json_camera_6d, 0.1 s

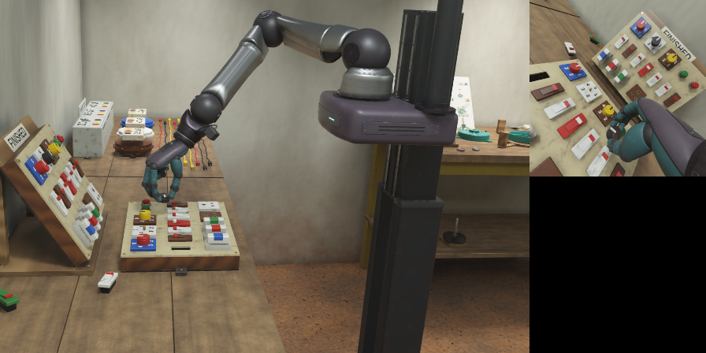R -249 45 1433, -6 96 29, -87 9 -49, 19, tips 15 28 124, 24 61 126, 7 61 125, -10 43 56, -22 42 51. Base. Camera 559, 6 -96 -28
{"arm": {"position": [-0.249, 0.045, 1.433], "rotation": [0.492, 0.277, -0.825, -0.868, 0.091, -0.487], "gripper": 0.019, "thumb": [0.015, 0.028, 0.124], "index": [0.024, 0.061, 0.126], "middle": [0.007, 0.061, 0.125], "ring": [-0.010, 0.043, 0.056], "little": [-0.022, 0.042, 0.051]}, "base": [0.000, 0.000, 0.000]}

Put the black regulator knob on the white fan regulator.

{"arm": {"position": [-0.253, 0.049, 1.417], "rotation": [0.284, 0.295, -0.912, -0.957, 0.023, -0.290], "gripper": 0.004, "thumb": [0.017, 0.041, 0.121], "index": [0.023, 0.053, 0.123], "middle": [0.006, 0.057, 0.124], "ring": [-0.010, 0.044, 0.056], "little": [-0.021, 0.041, 0.052]}, "base": [0.000, 0.000, 0.000]}
